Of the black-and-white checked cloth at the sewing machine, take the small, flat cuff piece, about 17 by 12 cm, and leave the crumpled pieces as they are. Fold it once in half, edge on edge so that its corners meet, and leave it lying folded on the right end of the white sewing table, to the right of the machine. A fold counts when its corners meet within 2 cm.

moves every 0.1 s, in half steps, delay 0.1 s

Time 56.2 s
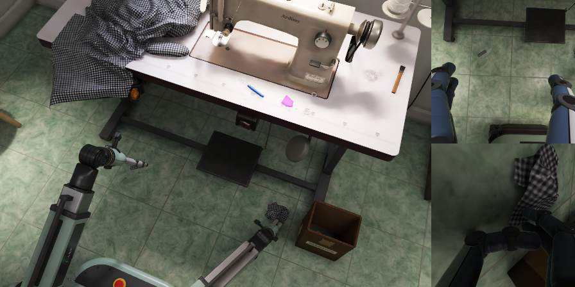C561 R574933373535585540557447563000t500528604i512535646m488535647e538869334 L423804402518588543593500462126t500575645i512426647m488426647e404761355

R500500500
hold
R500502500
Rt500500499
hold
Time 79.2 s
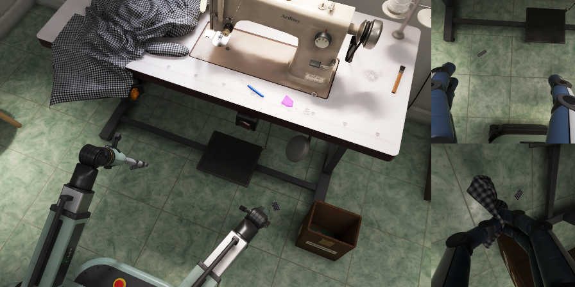C561 R552867368520592534546461580000t500491645i512502646m488502646e523808328 L423804402518588543593500462126t500575645i512426647m488426647e404761355

R515406501517510489500
R513422500513508492500
R510438501511506493500
R504462499508504496500
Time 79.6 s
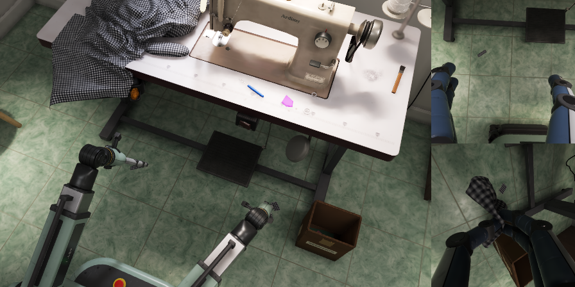C561 R554852368527588540548452574000t500491645i512502646m488502646e521799325 L423804402518588543593500462126t500575645i512426647m488426647e404761355

R502480501
hold
hold
hold
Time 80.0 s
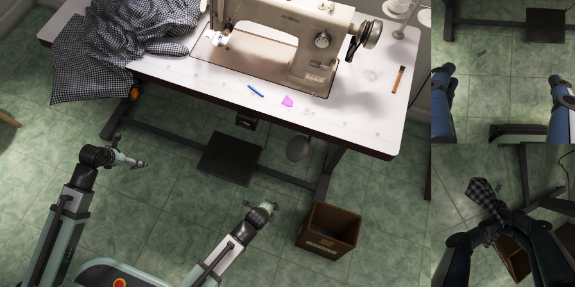C561 R555850368528587542548450572000t500491645i512502646m488502646e521797324 L423804402518588543593500462126t500575645i512426647m488426647e404761355

hold
hold
hold
hold
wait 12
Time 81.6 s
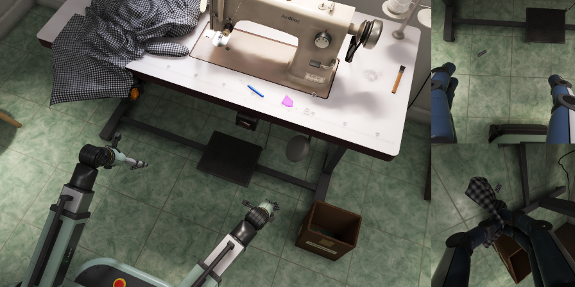C561 R555850368528587542548450572000t500491645i512502646m488502646e521797324 L423804402518588543593500462126t500575645i512426647m488426647e404761355

R500494500 L500494500
R500488500e500490500 L500488500e500490500
R500480500e500482500 L500480500e500482500
R500472500e500474500 L500472500e500472500
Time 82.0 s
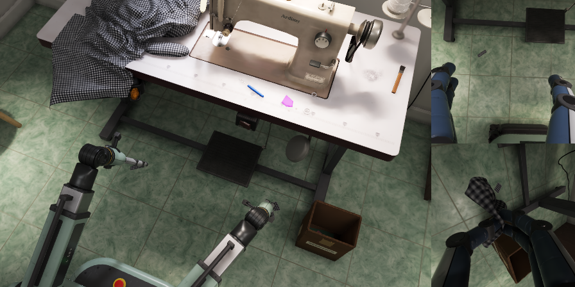C561 R555849368528587542548450572000t500491645i512502646m488502646e521796324 L423803402518588543593500462126t500575645i512426647m488426647e404759355

R500464500e500466500 L500464500e503464499
R500456500e500458500 L500456500e502458501
R500450500e500452500 L500450500e500452500
R500442500e500444500 L500442500e500444500
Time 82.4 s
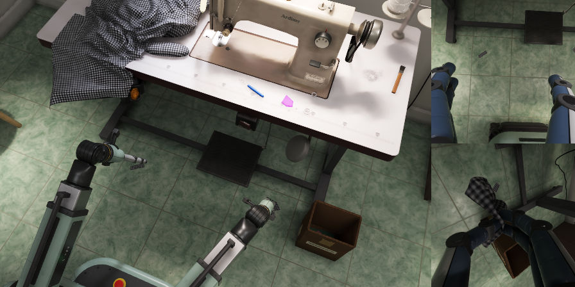C561 R555842368528587542548450572000t500491645i512502646m488502646e521789324 L423796402518588543593500462126t500575645i512426647m488426647e404752355

R500436500e500440500 L500436500e499440502
R500438500e500440500 L498438499e500442500
R500444500e500446500 L498444499e500446500
R500444500e500446500 L498446499e500446500
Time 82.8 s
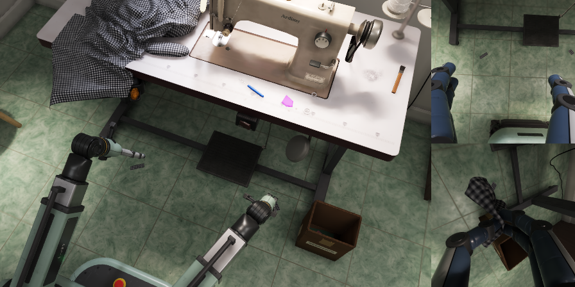C561 R555832368528587541548450572000t500491645i512502646m488502646e521779324 L423786402518588543593500462126t500575645i512426647m488426647e404742355

R500442500e500444500 L500444500e502444501
R500438500e500440500 L500440500e502442501
R500440500e500442500 L500440500e502442501
R500440500e500442500 L500440500e502442501
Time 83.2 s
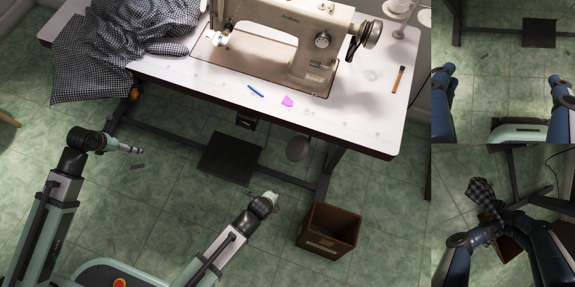C561 R555822368528587542548450572000t500491645i512502646m488502646e521769324 L423776402518588543593500462126t500575645i512426647m488426647e404733355

R500442500e500444500 L500442500e500442500
R500442500e500442500 L500442500e502442501
R500440500e500442500 L500440500e500442500
R500442500e500444500 L500442500e500444500
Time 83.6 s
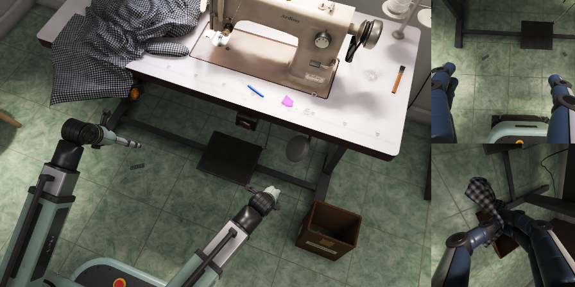C561 R555812368528587542548450572000t500491645i512502646m488502646e521760324 L423766402518588543593500462126t500575645i512426647m488426647e404723355

R500444500e498446499 L500446500e500446500
R500444500e498446499 L500444500e500446500
R500448500e498450499 L500448500e500450500
R498452499e498454499 L500452500e500454500
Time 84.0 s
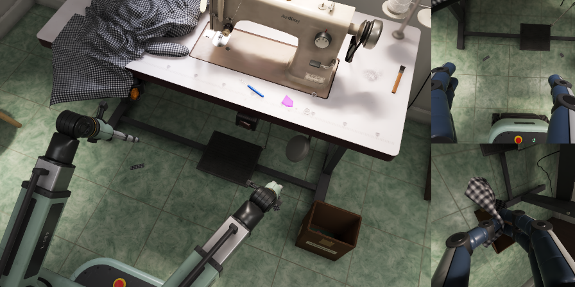C561 R555803368528587542548450572000t500491645i512502646m488502646e521751324 L423757402518588543593500462126t500575645i512426647m488426647e404714355

R498456499e498458499 L500456500e503456499
R500454500e500454500 L500454500e500454500
R500448500e500450500 L500448500e500448500
R500442500e500444500 L500442500e500444500
